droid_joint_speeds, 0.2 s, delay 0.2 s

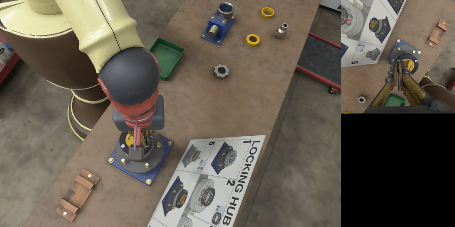R joints 35 17 29 86 -1 48 -148, 518 -344 183, 0 -1 -100, -92 -39 1, 4. Torso joints 256. Camera 629 -487 726, -13 38 -91, 94 35 1

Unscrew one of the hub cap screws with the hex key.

[0.00, 0.03, -0.01, -0.04, 0.03, 0.02, 1.85, 1.00, 0.000]
